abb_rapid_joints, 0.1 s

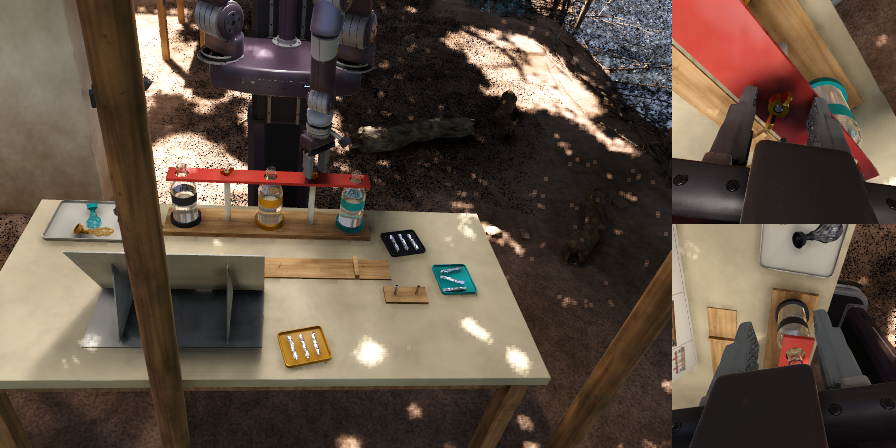R joints 43 24 23 106 1 27 27, 325 -434 335, 0 0 -100, -94 -33 0, 50. L joints -25 21 57 107 -1 -5 -113, 274 89 210, 0 0 -100, -65 76 0, 46. Torso joints 874. Base. Camera 1591 -37 1071, -77 12 -62, 8 99 10
T_ROB_R: MoveAbsJ [43.0,24.2,22.7,106.1,0.6,27.0,27.2], vmax, fine, tool0;
T_ROB_R: g_MoveTo 49.9;
T_ROB_L: MoveAbsJ [-24.9,20.8,56.6,106.9,-1.4,-4.6,-112.9], vmax, fine, tool0;
T_ROB_L: g_MoveTo 46.0;
Set_torso [873.9];
Set_base [0.0,0.0,0.0];

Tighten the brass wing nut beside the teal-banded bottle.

T_ROB_R: MoveAbsJ [43.0,24.1,22.7,106.1,0.6,27.0,27.2], vmax, fine, tool0;
T_ROB_L: MoveAbsJ [-27.5,19.1,57.2,109.2,-0.4,-5.6,-107.1], vmax, fine, tool0;
